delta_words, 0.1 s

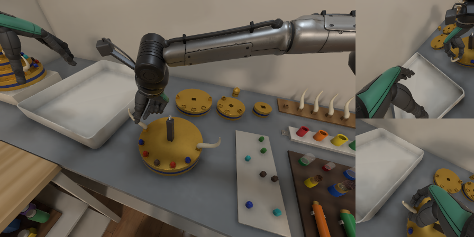R -108 312 308, -39 90 -21, 23 32 92, 19, tips 15 29 124, 24 63 125, 6 63 125, -10 40 62, -21 39 57. L -326 181 346, 0 100 0, -57 0 -82, 96, tips 15 12 123, 21 -106 124, 4 -106 125, -13 -107 122, -28 -104 102. Base. Head -3 31. Camera 404, 1 72 70, 100 -1 0

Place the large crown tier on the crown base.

R up 24 tipaway 0 close 1t500500500i500500500m500500500r500501503l501500502 L right 0 B500500500
